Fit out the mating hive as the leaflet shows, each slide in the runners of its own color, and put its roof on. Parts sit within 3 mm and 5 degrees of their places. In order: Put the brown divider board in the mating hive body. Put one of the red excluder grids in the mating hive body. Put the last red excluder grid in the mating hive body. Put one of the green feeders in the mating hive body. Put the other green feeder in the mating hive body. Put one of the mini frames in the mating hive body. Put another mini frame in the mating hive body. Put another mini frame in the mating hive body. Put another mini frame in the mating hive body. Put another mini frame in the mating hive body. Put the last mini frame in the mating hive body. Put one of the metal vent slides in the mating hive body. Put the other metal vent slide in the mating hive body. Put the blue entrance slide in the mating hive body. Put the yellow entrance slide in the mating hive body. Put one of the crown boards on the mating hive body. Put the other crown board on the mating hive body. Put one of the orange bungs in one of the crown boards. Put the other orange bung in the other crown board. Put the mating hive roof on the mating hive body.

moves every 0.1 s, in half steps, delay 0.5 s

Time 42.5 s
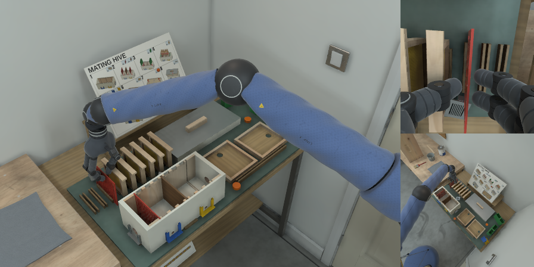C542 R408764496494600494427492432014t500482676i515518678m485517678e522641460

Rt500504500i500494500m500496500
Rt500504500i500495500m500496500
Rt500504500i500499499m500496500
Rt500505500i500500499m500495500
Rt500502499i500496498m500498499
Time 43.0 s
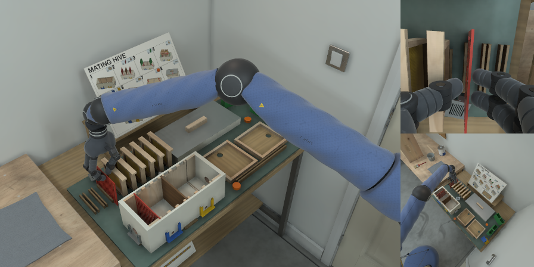C542 R408764496494600494427492432007t500485676i515514678m485514678e522641460

R504496500t500507496i500490497m500494497
Rt500512494i500486495m500490495
Rt500513493m500489495
Rt500513494
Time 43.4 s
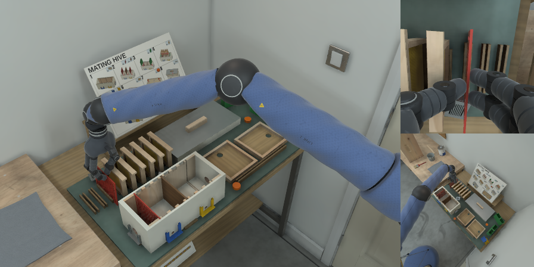C542 R408764496494600494427492432000t500489677i515512678m485511679e522641460

R504492500
R504486500
R504472500
R504450498
R506428496
R506416498500500500500
R504410498
R502408500
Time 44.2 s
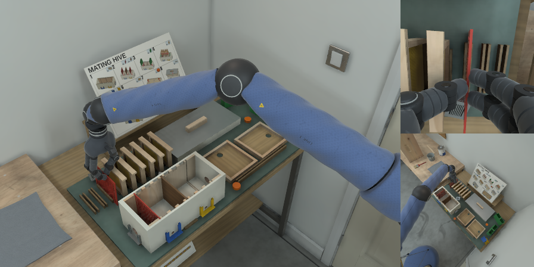C542 R408763496495600494427492432000t500490676i515510678m485510678e523640460

R520418499
R548430499e529468514
R572442499e544470537
R578458499e549480547
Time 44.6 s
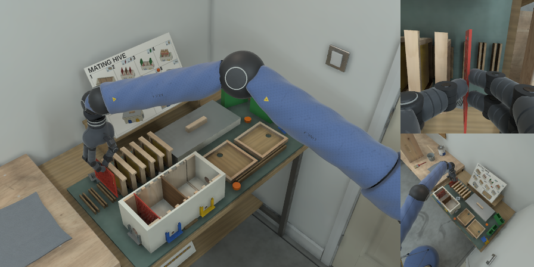C542 R409748496494600494427491432000t500490676i515510678m485510677e526632458

R576468497e547480541
R576474497
R578476497
R582478497
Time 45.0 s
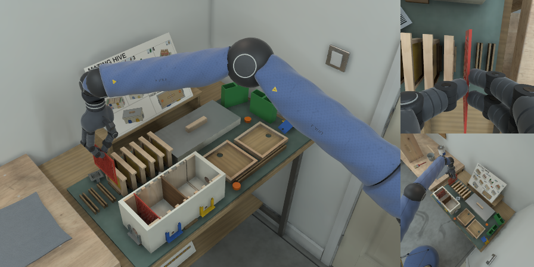C542 R415733496493600494428491432000t500490676i515510678m485510678e535621462

R586484499
R586490499
R586496499
R588498498
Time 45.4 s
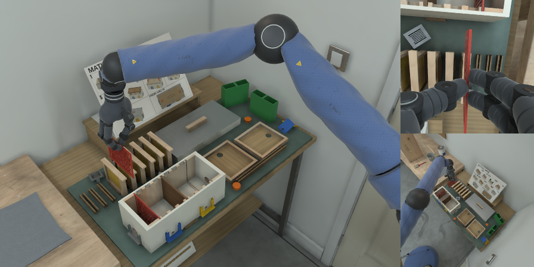C542 R430726496493600494428491432000t500490676i515510678m485510677e550614473

R592498498500502498500
R598496498e570488530
R604496497e574484525
R608498495e578486525
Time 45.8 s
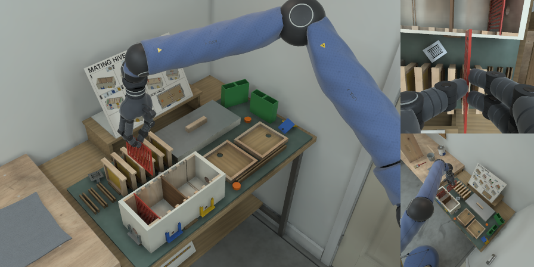C542 R447724495493600494428491431000t500490676i515510678m485510678e567608483

R610500495e580490525
R604510497e574496523
R594520498e562502522
R564518498
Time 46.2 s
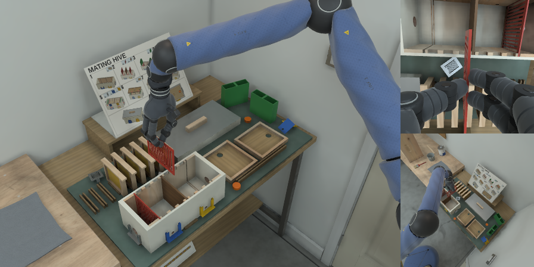C542 R467724496493600495427491432000t500490676i515510678m485510678e586604491

R528508498
hold
hold
R502496498498500498500
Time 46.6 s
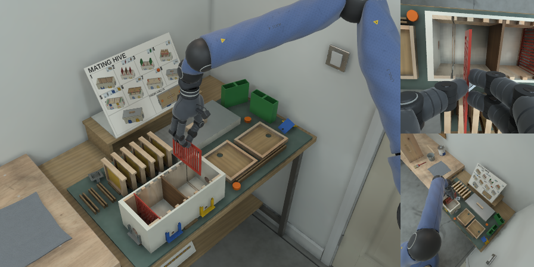C542 R489725495493600495427491432000t500490676i515510678m485510678e605602496

hold
R502496498
hold
R500498498500500498500
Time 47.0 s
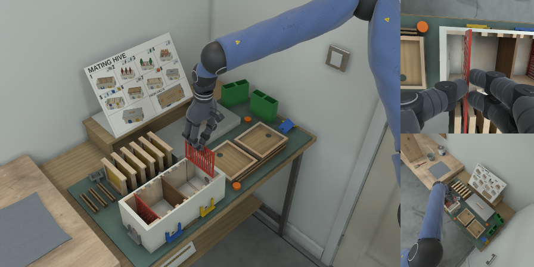C542 R494728495494600494427492432000t500490676i515509678m485510678e607602497

R498500498498500494500
R496502496498500494500
R496502496498500494500
R498502498498500494500
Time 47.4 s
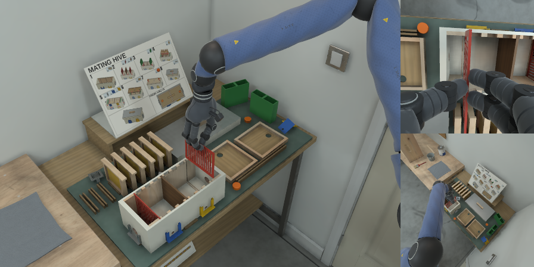C542 R494727495494600493427492432000t500490676i515509678m485510678e607602497

R500504498
R502504498
R500504502500500500500
R498502504
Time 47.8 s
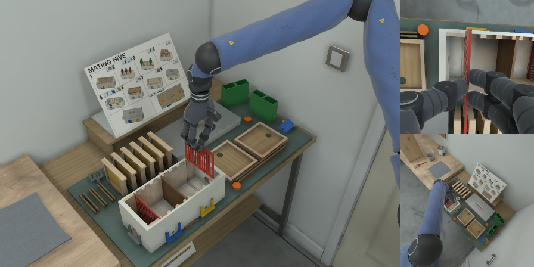C542 R493728495498600492427493432000t500490676i515509678m485510678e602602496

R496502506
R496500504
R502502500502500504500
R506506496504500506500
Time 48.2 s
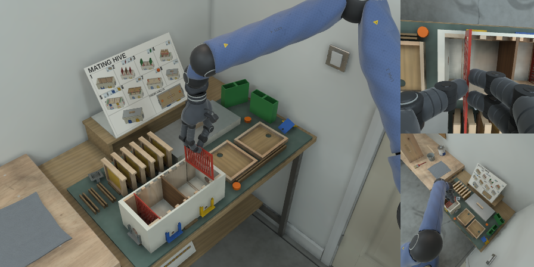C542 R493730495500600491427494432000t500490676i515509678m485510678e600603496

R510508493506500506500
R510510493506502506500
R507516492
R506524494502500502500
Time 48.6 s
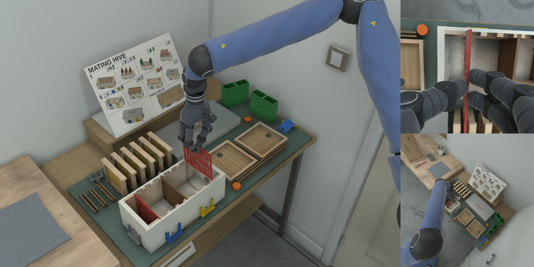C542 R491731496500600491427494432000t500490676i515509678m485510678e599604496

R506534496
R506542498
R504552500
R504558500e475534516
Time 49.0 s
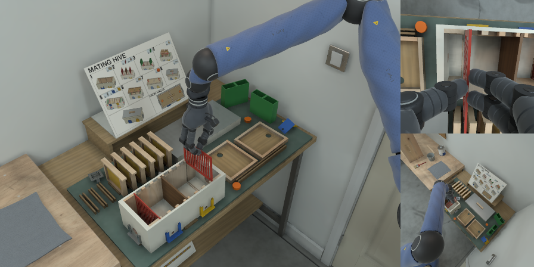C542 R493734495497600495426494433000t500490676i515509678m485510678e602605498

R502560498
R504556498
R504548498
R504534500
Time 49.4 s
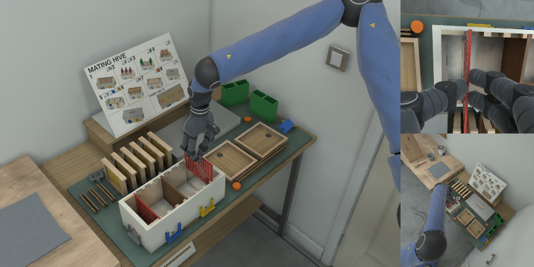C542 R493742494496600496427494432000t500490676i515509678m485510678e599610501

R504520500
R504508498
R502500498
Ri500489496
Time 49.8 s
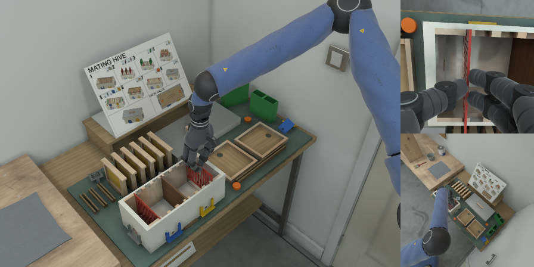C542 R493756494497600496427494432000t500490676i515509678m485510677e595616503

hold
hold
hold
Rt500512494i500490496
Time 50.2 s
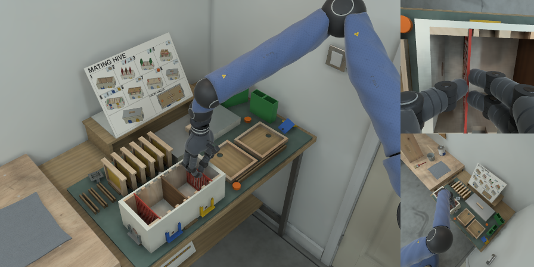C542 R493760494496600496427494432000t500490676i515509678m485510677e595618504

Rt500505497i500496498m500496498
Rt500499500i500501500m500501500
Rt500498500i500502500m500502500
Rt500497500i500503500m500503500
Rt500496500i500504500m500504500
Rt500494500i500507500m500506500
Ri500505500m500504501
hold
Rm500501500
hold
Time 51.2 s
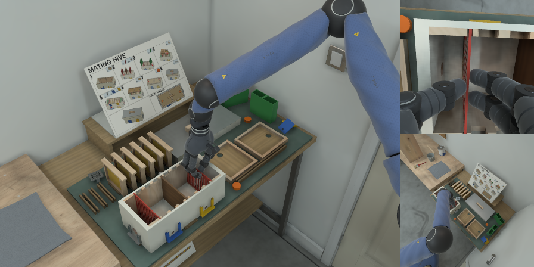C542 R493760494496600496427494432003t500487676i515512678m485513678e594618504

R504490500
R504480500
R502464498
R502454498
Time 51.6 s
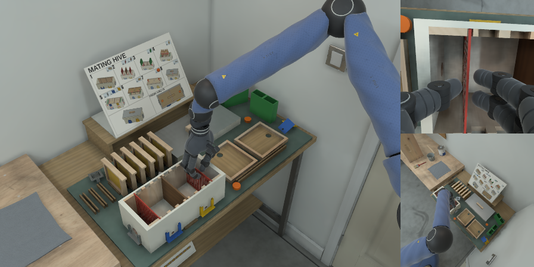C542 R493760494496600496427494432014t500481676i515517678m485517678e594618504

R504458498
R502468500
R502482500
hold
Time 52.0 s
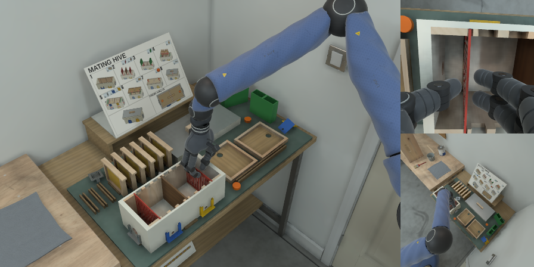C542 R493757494496600496427494432014t500481676i515517678m485517678e596616503

hold
hold
hold
hold
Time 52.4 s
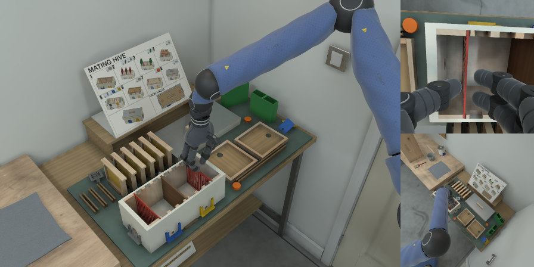C542 R493750494496600496427494432014t500481676i515517678m485517678e598613502

R511488511500486500500t500493500i500506499m500506500
R518482525498470500500t500485500i500515499m500515500
R522482533498464500500t500478501i500522500m500522501
R522488533498462500500t500474500i500526500m500526500e501482488
R522494533498462502500t500480500i500520500m500520500e497484488
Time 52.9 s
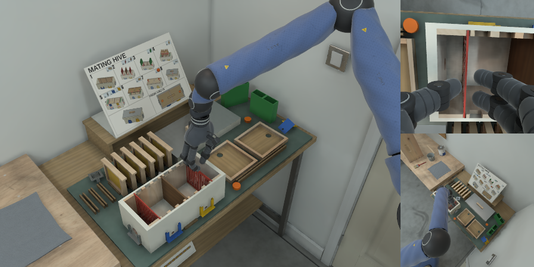C542 R493750494496600496427494432014t500481676i515517678m485517678e598613502

R522498533498462500500i500513500e495488490
R522498535500462500500
R522498535500462500500
R522496533498462500500
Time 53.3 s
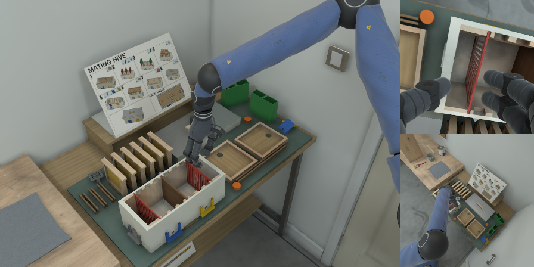C542 R497748500497600494445493416055t500460677i515537678m485537679e600608500

R524496533498462500500m500501500
R522496533498462500500
R522496535500462500500
R522498533500462500500
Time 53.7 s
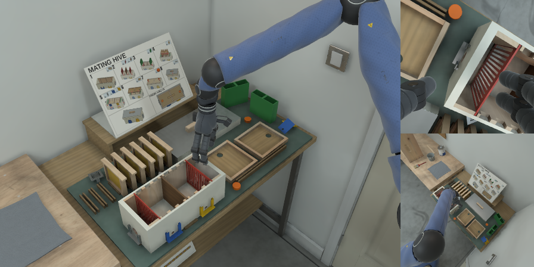C542 R501748508499600492472492404079t500448676i515550678m485549678e600605497

R522498533498462500500
R522496533498462500500
R522496535500462502500
R522496533500462502500
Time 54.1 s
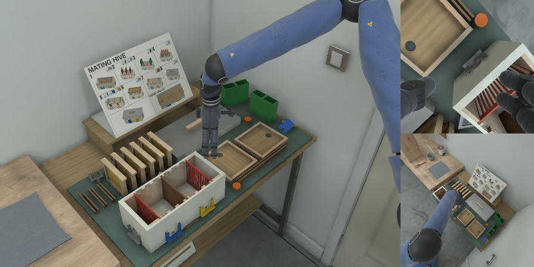C542 R506748516502600491504491400079t500448676i515550678m485550678e599601494

R524496533498462500500
R522496531498462498500
R522498533500462498500
R520498533500462500500
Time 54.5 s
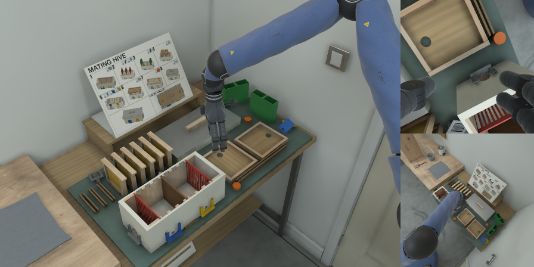C542 R510748523504599490529490405079t500448676i515550678m485550678e597599491

R522498533500462500500
R522496533500462498500
R522496533500462498500
R522496533500462500500
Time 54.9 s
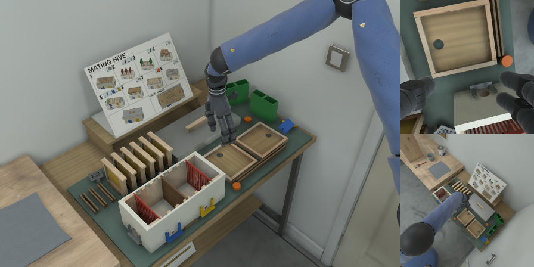C542 R514749531508599491557488419079t500448676i515550678m485550678e593597487

R522496531500462500500
R524496533500462498500
R522496533500462498500
R522498533500462500500
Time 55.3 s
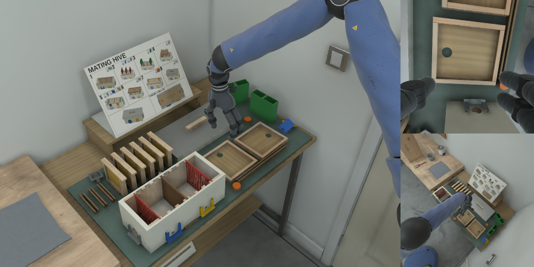C542 R518749538511599493576487436079t500448676i515550678m485550678e587595483

R522498533500462500500
R522496533500462498500
R522496533500462498500
R522498531500462500500
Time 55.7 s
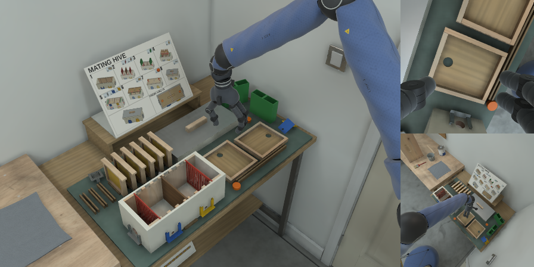C542 R522749545514599495591486460079t500448676i515550678m485550678e582594479

R524498531502462500500
R524496533502462498500e465514492
R524496533502462498500e466516494
R522498531502462500500e474516498
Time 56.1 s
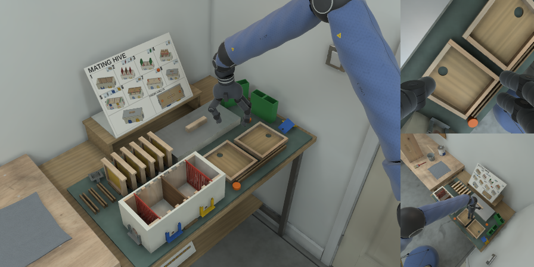C542 R526749552515599499598485488079t500448676i515550678m485550678e577594477

R524498531502462500500
R524496533502462500500
R524496533502462498500
R522498533500462498500
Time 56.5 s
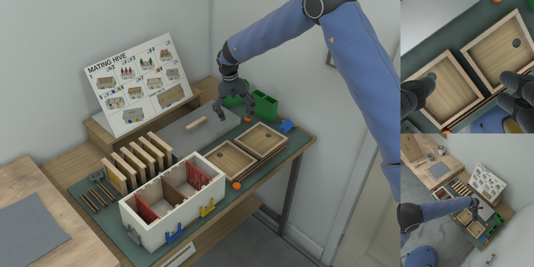C542 R531749560516599504597484516079t500448676i515550678m485550678e572595473

R522498533500462498500
R524498533502462500500
R524496531502462500500
R524496531502462500500
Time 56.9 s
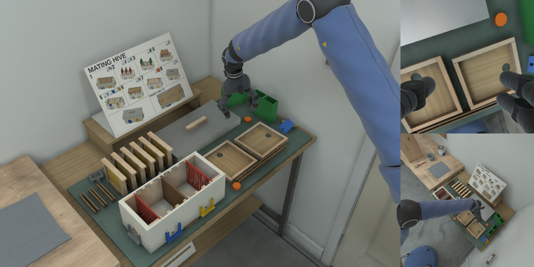C542 R535749567515598509588483543079t500448676i515550678m485550678e569596471

R522496533502462500500
R522496535502462500500
R524498533502462498500
R524498533502462498500
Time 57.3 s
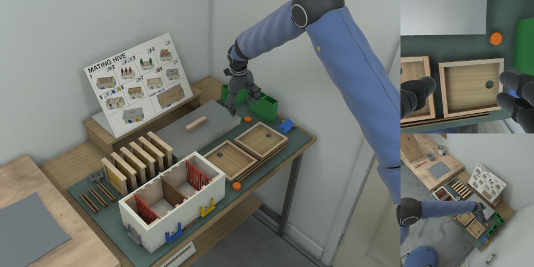C542 R539750575513598513572482567079t500448676i515550678m485550678e566597471

R524498533502462500500
R524498531502462500500
R526496530502462500500
R524496533502462500500
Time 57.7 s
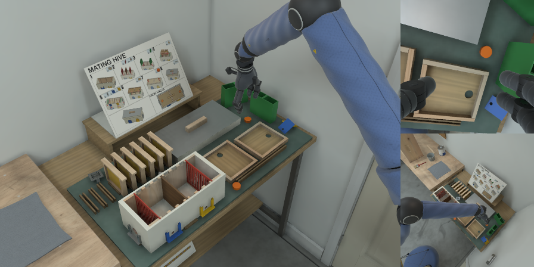C542 R543750582509598517550481584079t500448676i515550678m485550678e564599472

R524498535502462500500
R524498535502462502500
R524498533502462502500
R524496533502462500500
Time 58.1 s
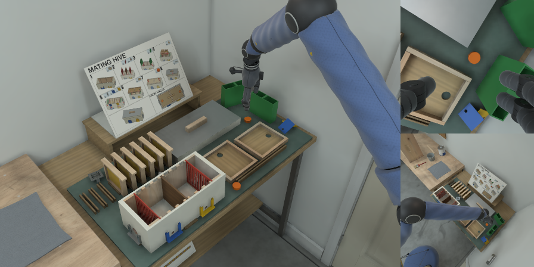C542 R548750589504598520524479595079t500448676i515550678m485550678e564602474

R524498533502462500500
R524498531502462502500
R522498531502464502500
R515498519500478500500
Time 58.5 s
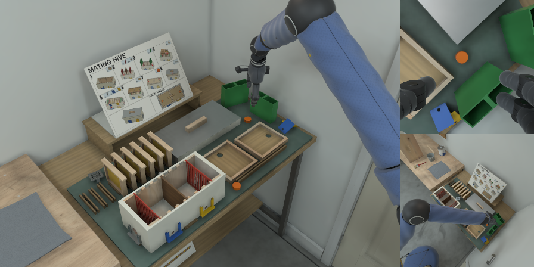C542 R552750597498598521496478598079t500448676i515550678m485550678e565605479

R506496506500492500500
hold
hold
hold
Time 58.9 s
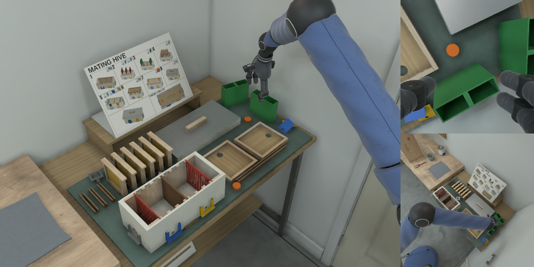C542 R556750604491597521469477592079t500448676i515550678m485550678e568610485

hold
R502500500
R500500500
R500498500
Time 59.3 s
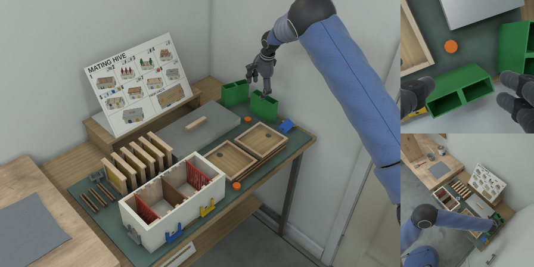C542 R557750605491597521466477591079t500448676i515550678m485550678e568610485

hold
hold
R511498513502484500500e491536523
R520498527502468500500e480562533
R522500533502462500500e477578542
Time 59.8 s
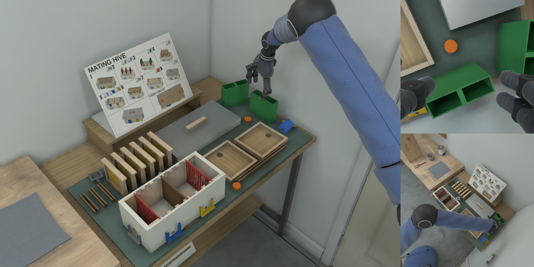C542 R557750605491597521466477591079t500448676i515550678m485550678e568611486

R522500533502462502500e483582545
R522502529500464502500e495580548
R520504525500470502500e505572546
R513502513500482502500e508550534
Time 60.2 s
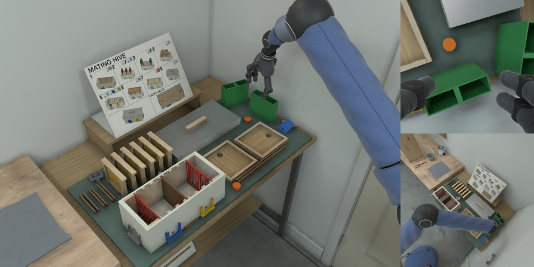C542 R559750608489597520456477586079t500448676i515550678m485550678e566615488

R506498504
hold
hold
hold
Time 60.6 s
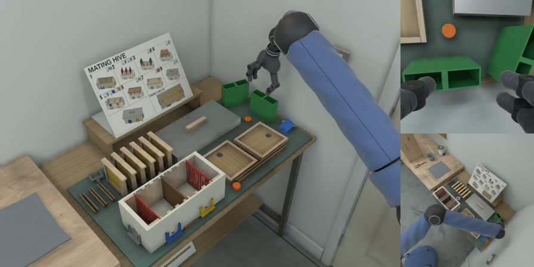C542 R562751615483597518435476572079t500448676i515550678m485550678e562629494

hold
R500502498
R502506498
R502516498e493536514
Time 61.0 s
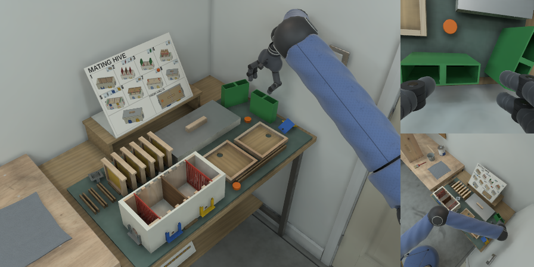C542 R563751616482597517433476570079t500448676i515550678m485550678e563631496

R500524498e483552515
R500530498500500498500e487550517
R502532500
R502528498
R502526498e497540516
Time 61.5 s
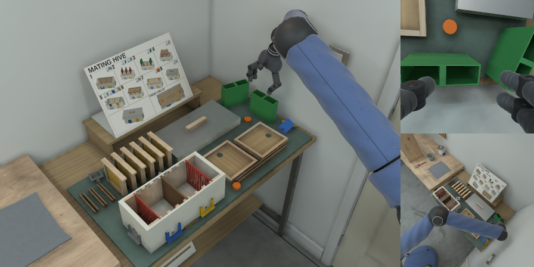C542 R563753616482597517433476570079t500448676i515550678m485550678e562633496

R502522498e491546515
R502520498e493544514
R500512498
R502508498
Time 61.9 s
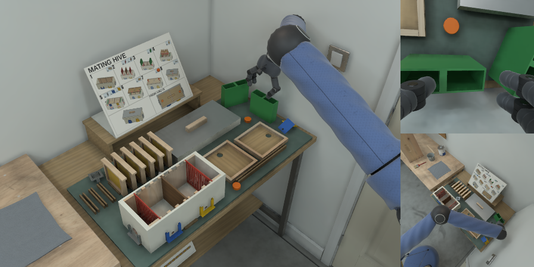C542 R563760616483597517433476571079t500448676i515550678m485550678e559639497

hold
hold
hold
hold
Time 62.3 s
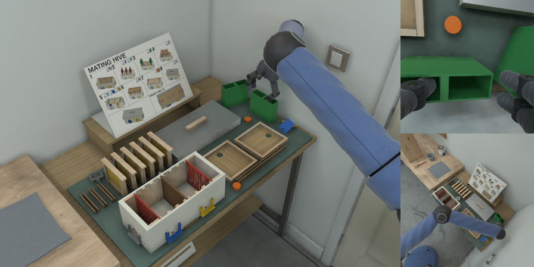C542 R563765616483597517433476571079t500448676i515550678m485550678e557644498

Rt500504500i500496500m500496500
Rt500505500i500495500m500495500
Rt500505500i500495500m500495500
Rt500505500i500495500m500495500
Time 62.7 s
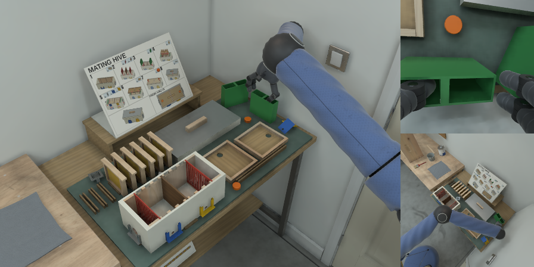C542 R563766616483597517433476571079t500448676i515550678m485550678e557644498

Rt500505500i500495500m500495500
Rt500505500i500495500m500495500
Rt500502500i500498500m500498500
Rt500506499i500496499m500496499
Rt500510499i500493499m500493499
hold
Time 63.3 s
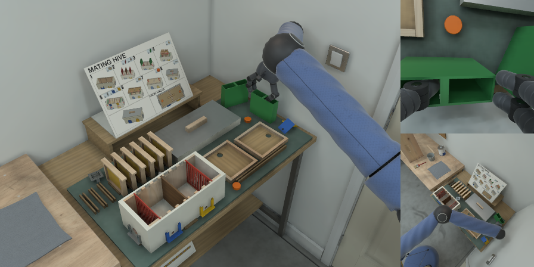C542 R563766616483597517433476571067t500455677i515544678m485544678e557644498

Rt500511498i500492499m500491499
Ri500491499
hold
R502492498
R502484498
R502466496500502500500
R500452494
R495442486500508500500
R491444477500516500500
R484456465500526500500
R479468455500532500500
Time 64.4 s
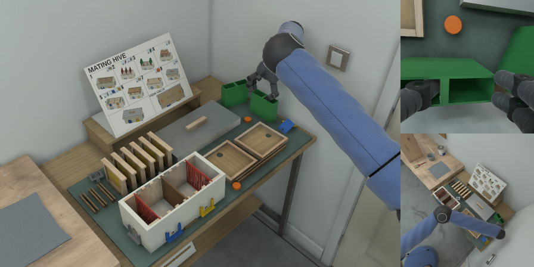C542 R563764616483597517433476571065t500456676i515543678m485543678e557643497

R475478449498534500500
R475482447498536500500
R475482447500538498500
R475480447500538498500
